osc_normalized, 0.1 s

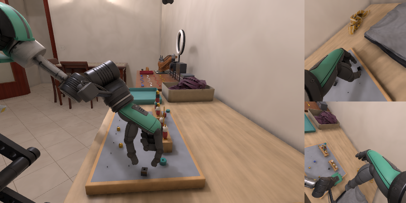R 552 4 426, 0 0 -100, 86 52 0, 96, tips 15 -12 123, 21 106 124, 4 106 125, -13 107 122, -28 104 102. L 557 -52 69, -1 -14 -99, -99 11 0, 17, tips 15 -25 124, 15 -70 126, 6 -43 74, -10 -40 66, -22 -39 60. Camera 576 -359 319, -1 95 -32, 100 1 1

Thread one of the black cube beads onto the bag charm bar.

[0.000, 0.000, 0.000, 0.000, 0.000, 0.000, -1.00, 0.000, 0.000, 0.000, 0.000, 0.000, 0.000, 0.000, 0.000, 0.000, 0.000, 0.000, 0.000, 0.000, 0.000, 0.000, -0.004, 0.002, -0.006, 0.000, 0.000, 0.000, 0.65, 0.000, 0.000, 0.000, 0.000, 0.000, 0.000, 0.000, 0.000, 0.000, 0.000, 0.000, 0.000, 0.000, 0.000, 0.000]
